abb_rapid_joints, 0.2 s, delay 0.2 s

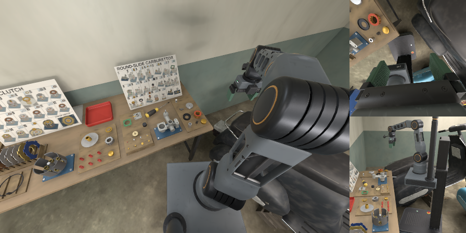R joints 25 5 104 0 71 -25, 415 -166 278, 0 0 -100, 0 -100 0, 94. Torso joints 494. Base. Head -2 54. Camera 14 163 684, 59 -2 -81, -4 -100 0
MoveAbsJ [25.1,4.6,104.0,0.0,71.4,-25.1], vmax, fine, tool0;
g_MoveTo 94.0;
Set_torso [494.0];
Set_base [0.0,0.0,0.0];
Set_head [-2.3,53.9];

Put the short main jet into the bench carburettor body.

MoveAbsJ [25.1,4.5,104.1,0.0,71.4,-25.1], vmax, fine, tool0;
Set_base [13.2,1.2,11.2];
